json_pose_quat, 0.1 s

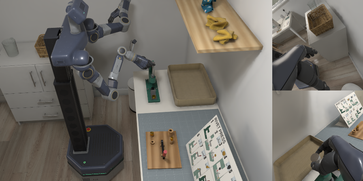R 515 42 278, 71 42 -57, 51 -86 0, 14, tips 15 26 124, 15 65 125, 7 45 63, -10 43 56, -22 41 51. L 254 696 287, 5 13 -99, 98 17 7, 96, tips 15 12 123, 21 -106 124, 4 -106 125, -13 -107 122, -28 -104 102. Base. Camera 360 -1492 1359, 2 76 -65, 100 -5 -3
{"right": {"position": [0.515, 0.042, 0.278], "rotation": [0.121, -0.855, -0.233, -0.447], "gripper": 0.014, "thumb": [0.015, 0.026, 0.124], "index": [0.015, 0.065, 0.125], "middle": [0.007, 0.045, 0.063], "ring": [-0.010, 0.043, 0.056], "little": [-0.022, 0.041, 0.051]}, "left": {"position": [0.254, 0.696, 0.287], "rotation": [0.020, -0.641, -0.764, -0.065], "gripper": 0.096, "thumb": [0.015, 0.012, 0.123], "index": [0.021, -0.106, 0.124], "middle": [0.004, -0.106, 0.125], "ring": [-0.013, -0.107, 0.122], "little": [-0.028, -0.104, 0.102]}, "base": [0.000, 0.000, 0.000]}

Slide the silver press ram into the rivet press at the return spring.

{"right": {"position": [0.515, 0.041, 0.273], "gripper": 0.000, "thumb": [0.018, 0.047, 0.118], "index": [0.018, 0.045, 0.119], "ring": [-0.010, 0.044, 0.055], "little": [-0.021, 0.041, 0.052]}}
